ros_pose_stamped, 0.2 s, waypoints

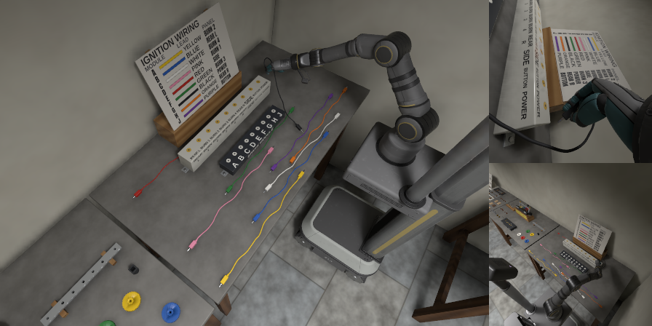R 665 -18 989, 64 -1 -77, 54 72 44, 0, tips -4 37 100, 15 41 103, 5 38 53. Base. Camera 159 859 1873, 30 -43 -85, -81 -59 1
pose: {position: {x: 0.6651, y: -0.0178, z: 0.9886}, orientation: {x: 0.351, y: 0.873, z: 0.123, w: 0.316}}
gripper: {position: 0.0000}
thumb: {thumb_x: -0.0040, thumb_y: 0.0370, thumb_z: 0.0996}
index: {index_x: 0.0149, index_y: 0.0414, index_z: 0.1027}
middle: {middle_x: 0.0054, middle_y: 0.0375, middle_z: 0.0529}
base: {forward: 0.0000, left: 0.0000, turn_left: 0.000}

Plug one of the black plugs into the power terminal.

pose: {position: {x: 0.6522, y: -0.0297, z: 0.9915}, orientation: {x: 0.431, y: 0.852, z: 0.138, w: 0.264}}
thumb: {thumb_x: 0.0145, thumb_y: 0.0541, thumb_z: 0.0939}
index: {index_x: 0.0181, index_y: 0.0257, index_z: 0.0945}
middle: {middle_x: 0.0054, middle_y: 0.0376, middle_z: 0.0529}
base: {forward: 0.0001, left: 0.0001, turn_left: 0.000}
